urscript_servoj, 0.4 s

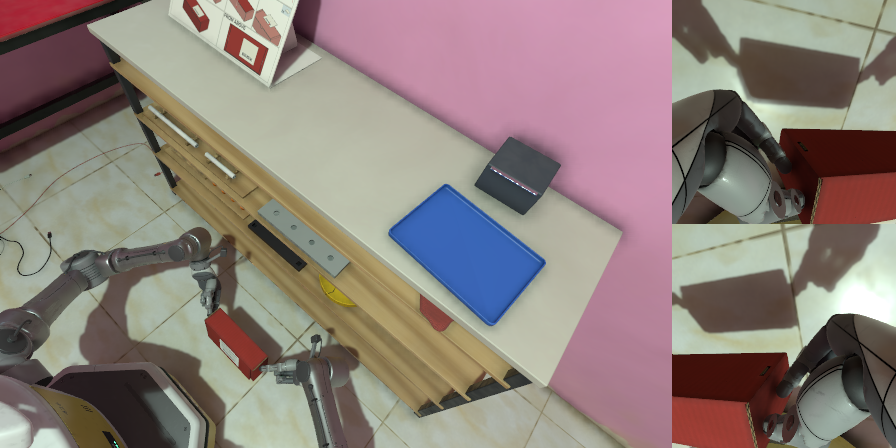R joints 54 62 -64 110 118 -69 92, 473 -135 210, -64 74 -17, 21 -5 -98, 9, tips 15 32 135, 17 68 135, 7 47 81, -11 44 72. L joints 32 42 -28 111 98 -98 104, 473 114 211, -65 -74 -18, -21 -6 98, 8, tips 16 -33 134, 17 -68 135, 6 -48 80, -11 -44 71. Torso joints 24. Base. Camera 381 -359 1372, 45 30 -84, 66 -75 9
servoj([0.9453, 1.0859, -1.1117, 1.9250, 2.0620, -1.2020, 1.6080]) # right
rq_move(232) # right
set_thumb([0.015, 0.032, 0.135]) # right
set_index([0.017, 0.068, 0.135]) # right
set_middle([0.007, 0.047, 0.081]) # right
set_ring([-0.011, 0.044, 0.072]) # right
servoj([0.5593, 0.7305, -0.4828, 1.9386, 1.7162, -1.7075, 1.8097]) # left
rq_move(234) # left
set_thumb([0.016, -0.033, 0.134]) # left
set_index([0.017, -0.068, 0.135]) # left
set_middle([0.006, -0.048, 0.080]) # left
set_ring([-0.011, -0.044, 0.071]) # left
set_torso([0.024])
set_base([0.000, 0.000, 0.0000])

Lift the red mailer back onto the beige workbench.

servoj([1.0496, 1.1631, -1.0343, 2.0146, 2.1812, -1.2656, 1.7198]) # right
rq_move(228) # right
set_thumb([0.016, 0.031, 0.135]) # right
set_index([0.017, 0.069, 0.135]) # right
set_ring([-0.011, 0.043, 0.071]) # right
servoj([0.6873, 0.8223, -0.4557, 2.0321, 1.8974, -1.6984, 1.9698]) # left
rq_move(226) # left
set_thumb([0.015, -0.031, 0.135]) # left
set_index([0.016, -0.068, 0.135]) # left
set_middle([0.006, -0.047, 0.080]) # left
set_base([0.000, 0.000, 0.0001])
